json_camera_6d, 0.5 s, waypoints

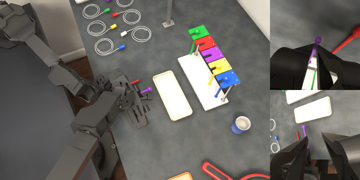R 23 38 711, 38 6 92, 43 87 -23, 30. L -52 36 858, 58 22 78, -36 -79 49, 7. Camera 831, -8 -43 -90
{"right": {"position": [0.023, 0.038, 0.711], "rotation": [0.822, -0.482, -0.303, 0.427, 0.874, -0.233], "gripper": 0.030}, "left": {"position": [-0.052, 0.036, 0.858], "rotation": [-0.728, 0.569, 0.383, -0.360, -0.792, 0.493], "gripper": 0.007}}

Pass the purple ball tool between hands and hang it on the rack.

{"right": {"position": [-0.020, -0.022, 0.759], "rotation": [0.980, -0.197, -0.008, 0.197, 0.980, 0.007], "gripper": 0.030}, "left": {"position": [-0.089, -0.027, 0.843], "rotation": [-0.722, 0.409, 0.557, -0.117, -0.867, 0.485], "gripper": 0.000}}
